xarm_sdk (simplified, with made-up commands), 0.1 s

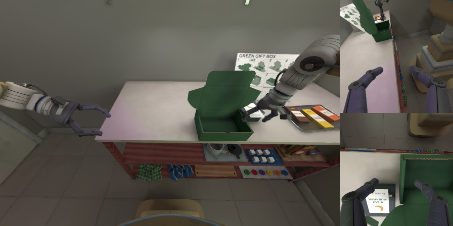R 463 -399 910, 11 0 -99, 2 100 0, 82, tips 0 -49 146, 0 49 147. L 386 260 975, 2 -83 -56, -98 10 -17, 60, tips 0 39 147, 0 -38 146. Base. Head 0 45. Camera 108 2 1313, 70 0 -71, 0 -100 0
right.set_servo_cartesian([462.8, -398.7, 910.1, -180.0, 6.2, 179.1])
right.set_gripper_position(550)
right.move_thumb(0.0, -48.9, 146.2)
right.move_index(0.0, 49.3, 146.6)
left.set_servo_cartesian([385.8, 260.4, 974.5, -163.1, -54.0, -109.5])
left.set_gripper_position(408)
left.move_thumb(0.0, 38.8, 146.6)
left.move_index(0.0, -38.3, 146.4)
base.move(0.0, 0.0, 0.0)
head.move(0.0, 45.1)

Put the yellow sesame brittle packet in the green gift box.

right.set_servo_cartesian([438.2, -445.5, 912.0, -180.0, 7.6, 179.1])
right.set_gripper_position(601)
right.move_thumb(0.0, -52.8, 146.0)
right.move_index(0.0, 52.6, 146.4)
left.set_servo_cartesian([385.6, 259.2, 974.8, -163.1, -53.9, -109.4])
left.set_gripper_position(409)
left.move_thumb(0.0, 38.5, 145.9)
left.move_index(0.0, -38.9, 147.2)
base.move(0.0, 0.1, 0.0)
head.move(0.1, 45.1)
